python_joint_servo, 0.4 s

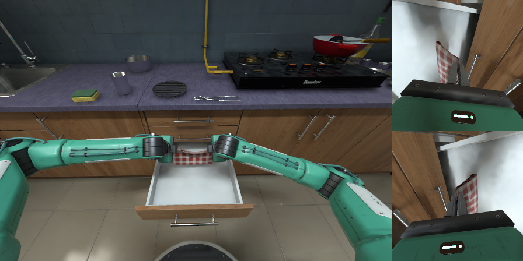R joints 54 34 -70 118 29 -85 -21, 585 -84 623, 60 11 -79, -79 -5 -61, 4. L joints 75 43 -95 120 36 -67 -6, 582 109 624, 60 -19 -78, 79 -4 62, 5. Torso joints 359. Base. Head 0 42. Camera 138 0 1156, 74 0 -67, 0 -100 0
right.servo_j([0.946, 0.587, -1.223, 2.059, 0.501, -1.487, -0.366])
right.gripper.move(0.004)
left.servo_j([1.315, 0.742, -1.654, 2.101, 0.628, -1.166, -0.112])
left.gripper.move(0.005)
torso.move(0.359)
base.move(0.000, 0.000, 0.000)
head.move(0.000, 0.733)

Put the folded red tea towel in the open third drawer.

right.servo_j([0.947, 0.558, -1.225, 1.925, 0.492, -1.390, -0.420])
right.gripper.move(0.000)
left.servo_j([1.292, 0.710, -1.652, 1.971, 0.621, -1.088, -0.159])
left.gripper.move(0.007)
